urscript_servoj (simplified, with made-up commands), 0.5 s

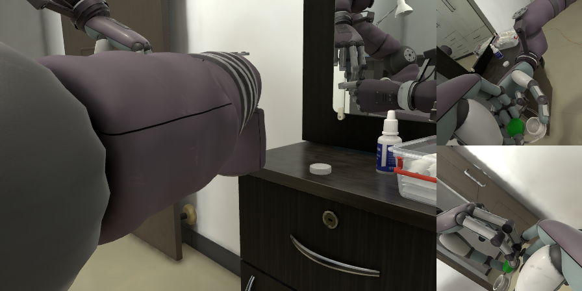R joints 82 71 88 105 -1 44 1, 540 -196 707, -24 97 0, 97 24 0, 34, tips 15 7 139, 15 76 141, 7 36 66, -9 36 58, -23 35 52. L joints 1 52 60 95 -58 45 7, 555 -194 715, -2 -3 -100, -34 94 -2, 23, tips 15 -23 139, 24 -60 140, 6 -61 140, -9 -37 57, -23 -35 52. Torso joints 181. Camera 92 -680 789, 81 54 -21, 55 -84 -4
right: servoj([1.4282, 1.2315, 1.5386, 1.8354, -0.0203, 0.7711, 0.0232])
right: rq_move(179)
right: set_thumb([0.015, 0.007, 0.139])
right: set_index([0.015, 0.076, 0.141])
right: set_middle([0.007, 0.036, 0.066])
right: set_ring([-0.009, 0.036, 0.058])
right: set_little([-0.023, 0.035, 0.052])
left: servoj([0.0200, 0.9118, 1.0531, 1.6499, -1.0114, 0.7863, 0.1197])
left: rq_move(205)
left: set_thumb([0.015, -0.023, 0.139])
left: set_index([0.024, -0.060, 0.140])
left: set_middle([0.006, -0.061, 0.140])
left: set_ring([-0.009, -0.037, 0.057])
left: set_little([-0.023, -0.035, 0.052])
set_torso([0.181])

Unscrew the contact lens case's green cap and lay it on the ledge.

right: servoj([1.4433, 1.2282, 1.5411, 1.8534, -0.0149, 0.7432, 0.0200])
right: rq_move(174)
right: set_thumb([0.015, 0.005, 0.140])
right: set_index([0.015, 0.078, 0.141])
right: set_middle([0.007, 0.035, 0.072])
right: set_ring([-0.009, 0.033, 0.063])
right: set_little([-0.022, 0.033, 0.057])
left: servoj([0.0196, 0.9107, 1.0523, 1.6510, -1.0119, 0.7856, 0.1217])
left: rq_move(238)
left: set_thumb([0.016, -0.035, 0.136])
left: set_index([0.023, -0.055, 0.139])
left: set_middle([0.006, -0.055, 0.138])
